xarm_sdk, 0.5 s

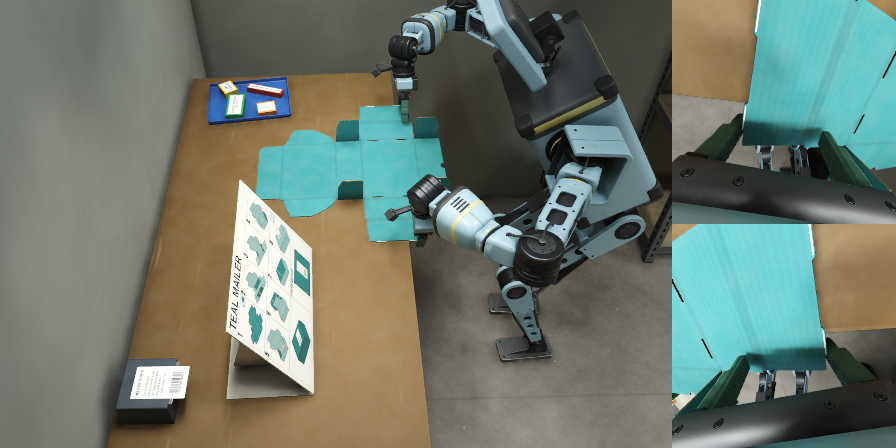R 455 -245 7, 0 33 -94, 0 -94 -33, 90. L 457 243 9, -1 -35 -94, 0 -94 35, 90. Base. Camera 658 1433 1323, 1 -68 -74, -100 2 -4
right.set_servo_cartesian([455.2, -244.7, 7.2, -160.5, 0.2, -0.2])
right.set_gripper_position(699)
left.set_servo_cartesian([457.4, 243.2, 8.8, 159.7, 0.3, 0.1])
left.set_gripper_position(698)
base.move(0.0, 0.0, 0.0)

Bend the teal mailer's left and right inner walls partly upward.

right.set_servo_cartesian([455.2, -231.7, 48.8, -170.1, 0.0, -0.1])
right.set_gripper_position(584)
left.set_servo_cartesian([456.9, 230.6, 49.4, 169.3, 0.2, 0.0])
left.set_gripper_position(601)
base.move(0.1, 0.0, 0.0)
